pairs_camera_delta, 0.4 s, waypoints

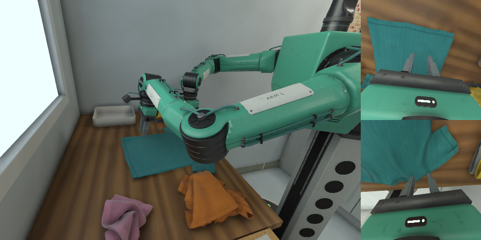R 37 5 885, -7 91 41, -42 -40 81, 35. L -158 49 734, -22 92 34, -42 -40 81, 35. Base. Camera 1227, 8 -91 -41

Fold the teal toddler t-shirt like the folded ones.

R: position x=-74 y=-14 z=+79 rotation rx=+0.1 ry=-0.2 rz=+0.0 | L: position x=-83 y=+2 z=+47 rotation rx=-0.7 ry=-1.5 rz=+1.8 | base forward=+0 left=+0 turn_left=+0.0
